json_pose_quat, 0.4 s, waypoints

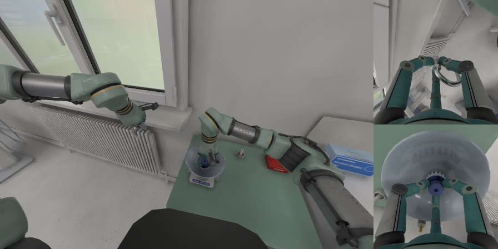R 467 -1 112, 0 0 -100, 27 96 0, 31, tips 0 -24 146, 20 12 147, -20 12 146. L 487 288 280, 53 8 -85, -48 -79 -38, 14, tips 0 15 147, 12 -7 145, -14 -7 146. Base. Camera 111 18 607, 77 15 -62, 19 -98 0
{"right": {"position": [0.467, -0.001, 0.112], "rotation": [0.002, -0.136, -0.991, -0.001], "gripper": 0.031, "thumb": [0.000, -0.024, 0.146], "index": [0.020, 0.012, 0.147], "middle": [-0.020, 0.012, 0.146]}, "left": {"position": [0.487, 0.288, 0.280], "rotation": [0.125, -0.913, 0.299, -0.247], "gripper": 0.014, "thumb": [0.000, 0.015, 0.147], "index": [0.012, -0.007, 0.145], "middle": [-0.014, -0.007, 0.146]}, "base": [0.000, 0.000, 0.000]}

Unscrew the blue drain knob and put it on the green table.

{"right": {"position": [0.466, 0.000, 0.112], "rotation": [0.002, -0.105, -0.994, -0.001], "gripper": 0.011, "thumb": [0.000, -0.012, 0.142], "index": [0.005, 0.003, 0.140], "middle": [-0.005, 0.003, 0.140]}, "left": {"gripper": 0.000, "thumb": [-0.001, -0.005, 0.136], "index": [-0.007, 0.007, 0.132], "middle": [0.008, 0.008, 0.130]}}
